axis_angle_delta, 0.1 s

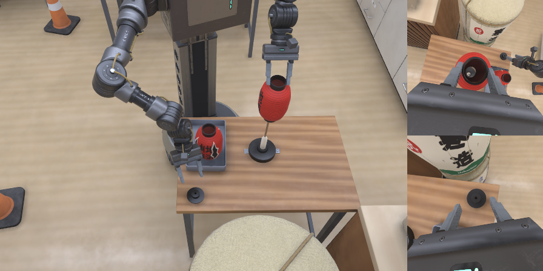R 632 -286 857, 52 0 -86, -1 -100 0, 65. L 574 60 1192, 51 -20 -83, -37 -93 0, 55. Base. Camera 1258 -458 2032, -55 20 -81, 36 93 -1

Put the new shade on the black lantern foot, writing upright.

right position: 1.5 -0.4 -4.0; rotation: -0.01 -0.37 -0.93 2.7; gripper: 6.2
left position: -1.3 0.7 0.1; gripper: 5.3
base: 0.0 0.0 0.0
